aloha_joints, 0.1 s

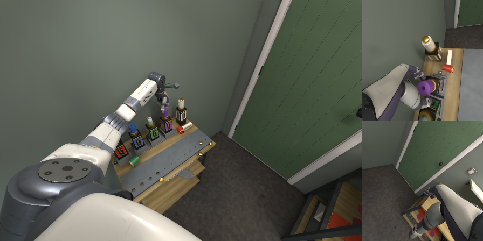R joints -1 142 -33 122 -32 7 163, 427 -456 392, 0 0 -100, 100 0 0, 96, tips 15 -12 123, 21 106 124, 4 106 125, -13 107 122, -28 104 102. L joints 48 44 -24 64 43 -89 21, 611 478 234, -34 -15 -93, -85 -38 37, 48, tips 15 -15 124, 24 -79 126, 6 -78 126, -10 -40 66, -21 -39 60. Torso joints 848. Base. Head 32 44. Camera 120 44 764, 61 38 -69, 53 -85 0
[0.838, 0.763, -0.420, 1.116, 0.743, -1.557, 0.368, 0.50, 0.015, -0.015, 0.124, 0.024, -0.079, 0.126, 0.006, -0.078, 0.126, -0.010, -0.040, 0.066, -0.021, -0.039, 0.060, -0.022, 2.473, -0.582, 2.132, -0.565, 0.123, 2.850, 1.00, 0.015, -0.012, 0.123, 0.021, 0.106, 0.124, 0.004, 0.106, 0.125, -0.013, 0.107, 0.122, -0.028, 0.104, 0.102, 0.848, 0.000, 0.000, 0.000, 0.559, 0.768]

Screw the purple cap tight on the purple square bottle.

[0.819, 0.730, -0.381, 1.148, 0.597, -1.660, 0.849, 0.50, 0.015, -0.015, 0.124, 0.024, -0.079, 0.126, 0.006, -0.078, 0.126, -0.010, -0.040, 0.066, -0.021, -0.039, 0.060, -0.024, 2.473, -0.582, 2.131, -0.565, 0.124, 2.849, 1.00, 0.015, -0.012, 0.123, 0.021, 0.106, 0.124, 0.004, 0.106, 0.125, -0.013, 0.107, 0.122, -0.028, 0.104, 0.102, 0.848, 0.000, 0.000, 0.000, 0.558, 0.768]
